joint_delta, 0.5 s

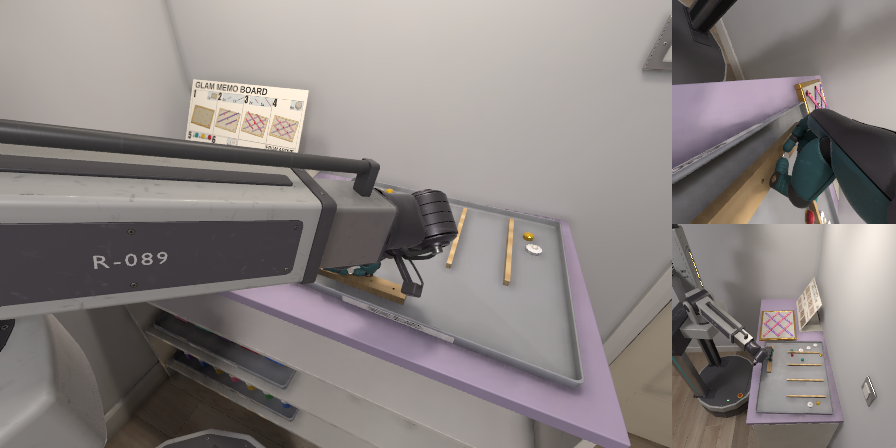R joints 32 72 68 39 -94 -160, 514 -145 21, 40 18 -90, -41 91 0, 0, tips 18 34 104, 19 60 104, 6 34 81, -9 30 74, -18 31 65. Torso joints 674. Base. Camera 124 -349 458, 69 42 -58, 51 -86 -1

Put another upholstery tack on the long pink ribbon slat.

R500505498500496503500t500501499i500498499m500499498r500499497l500500500 B500500500
